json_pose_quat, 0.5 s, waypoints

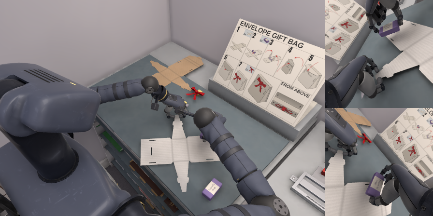R 559 -30 876, 1 0 -100, 97 23 1, 48, tips 15 3 124, 15 87 120, 6 45 63, -10 42 56, -22 41 51. L 561 144 829, -1 0 -100, -69 72 1, 7, tips 18 -32 106, 18 -62 107, 6 -45 63, -10 -43 57, -22 -42 51. Base. Camera 32 -340 1652, 47 51 -72, 68 -73 -7
{"right": {"position": [0.559, -0.030, 0.876], "rotation": [0.001, 0.620, 0.785, 0.003], "gripper": 0.048, "thumb": [0.015, 0.003, 0.124], "index": [0.015, 0.087, 0.120], "middle": [0.006, 0.045, 0.063], "ring": [-0.010, 0.042, 0.056], "little": [-0.022, 0.041, 0.051]}, "left": {"position": [0.561, 0.144, 0.829], "rotation": [0.004, 0.374, -0.927, -0.002], "gripper": 0.007, "thumb": [0.018, -0.032, 0.106], "index": [0.018, -0.062, 0.107], "middle": [0.006, -0.045, 0.063], "ring": [-0.010, -0.043, 0.057], "little": [-0.022, -0.042, 0.051]}, "base": [0.000, 0.000, 0.000]}

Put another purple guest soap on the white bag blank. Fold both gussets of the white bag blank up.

{"right": {"position": [0.500, 0.047, 0.878], "rotation": [-0.003, 0.662, 0.750, 0.003], "gripper": 0.033, "thumb": [0.016, 0.015, 0.125], "index": [0.016, 0.075, 0.119], "middle": [0.006, 0.044, 0.063], "ring": [-0.011, 0.042, 0.056], "little": [-0.021, 0.041, 0.051]}, "left": {"position": [0.630, 0.093, 0.823], "rotation": [0.003, 0.164, -0.986, -0.001], "gripper": 0.000, "thumb": [0.018, -0.039, 0.103], "index": [0.019, -0.056, 0.105], "ring": [-0.010, -0.043, 0.056], "little": [-0.021, -0.041, 0.052]}}
